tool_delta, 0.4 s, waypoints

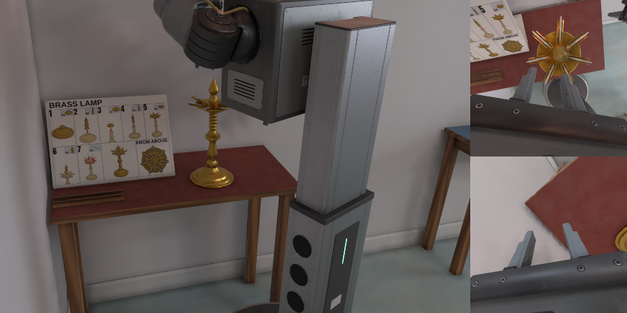R 150 630 1723, -15 95 28, -14 26 -96, 46. L -80 364 1470, -2 95 31, 99 5 -9, 40. Base. Camera 1496, 2 42 91, 100 -4 0

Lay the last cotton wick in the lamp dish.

R500500500500500500501 L511498492501502497500
